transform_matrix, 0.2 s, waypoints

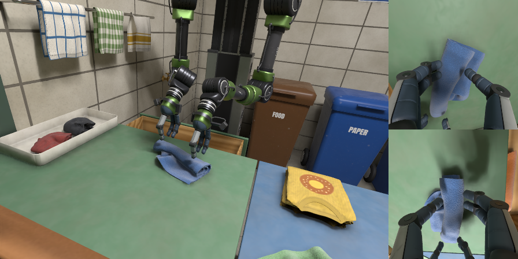R 485 -85 877, 15 -2 -99, -97 17 -16, 37, tips 0 -28 146, 12 27 146, -12 26 146. L 536 65 871, 16 -1 -99, 98 -9 16, 43, tips 0 31 145, 12 -29 147, -12 -29 146. Base. Camera 1179 264 1273, -86 -29 -43, -36 93 8
right matrix: -0.176 -0.972 0.154 0.485 -0.984 0.175 -0.024 -0.085 -0.003 -0.156 -0.988 0.877; gripper: 0.037; thumb: 0.000 -0.028 0.146; index: 0.012 0.027 0.146; middle: -0.012 0.026 0.146
left matrix: 0.092 0.983 0.158 0.536 0.996 -0.091 -0.012 0.065 0.003 0.159 -0.987 0.871; gripper: 0.043; thumb: 0.000 0.031 0.145; index: 0.012 -0.029 0.147; middle: -0.012 -0.029 0.146
base: 0.000 0.000 0.000

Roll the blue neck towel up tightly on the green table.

right matrix: -0.176 -0.973 0.149 0.478 -0.984 0.175 -0.024 -0.082 -0.003 -0.151 -0.989 0.870; gripper: 0.038; thumb: 0.000 -0.028 0.145; index: 0.012 0.027 0.147; middle: -0.012 0.027 0.146
left matrix: 0.110 0.985 0.135 0.529 0.994 -0.109 -0.012 0.065 0.003 0.135 -0.991 0.868; gripper: 0.049; thumb: 0.000 0.034 0.145; index: 0.012 -0.033 0.147; middle: -0.012 -0.033 0.146
